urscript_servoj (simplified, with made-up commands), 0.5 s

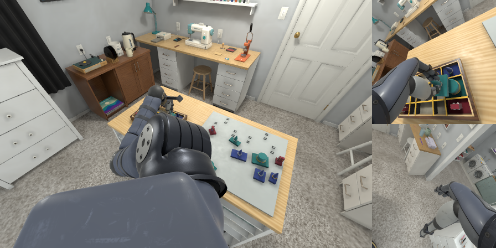R joints 103 39 -74 116 -107 98 -106, 496 -113 1293, 0 0 -100, 100 0 0, 96, tips 15 -12 123, 21 106 124, 4 106 125, -13 107 122, -28 104 102. L joints -34 23 78 99 36 -72 7, 92 731 969, 0 0 -100, -37 -93 0, 9, tips 15 -35 124, 24 -59 125, 6 -59 125, -10 -43 56, -22 -42 51. Torso joints 828. Base. Head 79 46. Camera 65 79 1540, 13 68 -72, 98 -19 0
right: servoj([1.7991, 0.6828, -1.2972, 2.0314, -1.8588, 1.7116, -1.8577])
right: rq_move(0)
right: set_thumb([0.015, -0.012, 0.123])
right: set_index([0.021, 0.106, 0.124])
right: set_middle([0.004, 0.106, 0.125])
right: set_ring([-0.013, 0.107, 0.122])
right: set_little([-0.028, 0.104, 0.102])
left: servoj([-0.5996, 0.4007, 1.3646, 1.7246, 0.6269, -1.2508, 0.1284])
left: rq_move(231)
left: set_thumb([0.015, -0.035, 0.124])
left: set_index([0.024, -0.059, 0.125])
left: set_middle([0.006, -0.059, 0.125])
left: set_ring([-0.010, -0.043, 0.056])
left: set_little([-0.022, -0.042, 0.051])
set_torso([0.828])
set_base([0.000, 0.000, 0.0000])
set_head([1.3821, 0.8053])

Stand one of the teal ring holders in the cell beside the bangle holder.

left: servoj([-0.5702, 0.3972, 1.3797, 1.6050, 0.5436, -1.1797, 0.1769])
left: rq_move(255)
left: set_thumb([0.016, -0.045, 0.121])
left: set_index([0.023, -0.055, 0.123])
left: set_middle([0.006, -0.054, 0.123])
set_base([0.000, 0.000, -0.0001])
set_head([1.3809, 0.8059])
